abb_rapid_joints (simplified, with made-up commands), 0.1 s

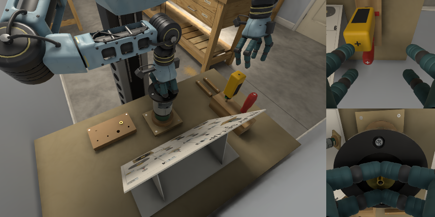R joints 59 49 -82 128 65 -90 -88, 339 -132 1012, 0 0 -100, -97 26 0, 0, tips 19 -5 107, 19 5 107, -19 6 107, -19 -4 107. L joints 79 50 -85 115 68 -80 -35, 486 150 1095, 30 -6 -95, 20 98 0, 61, tips 18 38 131, 19 -39 131, -19 -38 131, -19 39 131. Torso joints 854. Base. Camera 631 -408 1442, -43 42 -80, 67 74 2
T_ROB_R: MoveAbsJ [59.4,49.2,-81.7,128.1,64.8,-89.8,-87.8], v10, fine, tool0;
T_ROB_R: g_MoveTo 0.0;
T_ROB_R: Set_thumb [18.6,-4.9,106.8];
T_ROB_R: Set_index [18.6,4.7,106.8];
T_ROB_R: Set_middle [-18.6,5.9,106.9];
T_ROB_R: Set_ring [-18.6,-3.8,107.0];
T_ROB_L: MoveAbsJ [79.3,49.9,-84.7,115.5,68.1,-79.8,-35.3], v10, fine, tool0;
T_ROB_L: g_MoveTo 60.9;
T_ROB_L: Set_thumb [18.5,38.1,130.9];
T_ROB_L: Set_index [18.6,-38.9,130.6];
T_ROB_L: Set_middle [-18.6,-38.5,130.9];
T_ROB_L: Set_ring [-18.6,38.6,130.8];
Set_torso [853.6];
Set_base [0.0,0.0,0.0];

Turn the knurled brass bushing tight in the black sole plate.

T_ROB_R: MoveAbsJ [55.2,48.5,-78.0,127.5,63.2,-92.0,-54.0], v200, fine, tool0;
T_ROB_R: Set_thumb [18.6,3.3,101.3];
T_ROB_R: Set_index [18.6,-8.2,97.3];
T_ROB_R: Set_middle [-18.6,-7.0,97.2];
T_ROB_R: Set_ring [-18.6,8.6,97.1];
T_ROB_L: MoveAbsJ [79.4,49.8,-84.7,115.4,68.2,-79.9,-35.4], v10, fine, tool0;
T_ROB_L: g_MoveTo 60.1;
T_ROB_L: Set_thumb [18.2,37.7,131.2];
T_ROB_L: Set_index [18.6,-39.3,130.7];
T_ROB_L: Set_middle [-18.6,-38.8,131.1];
T_ROB_L: Set_ring [-18.6,38.4,130.9];
Set_base [0.0,0.1,0.0];
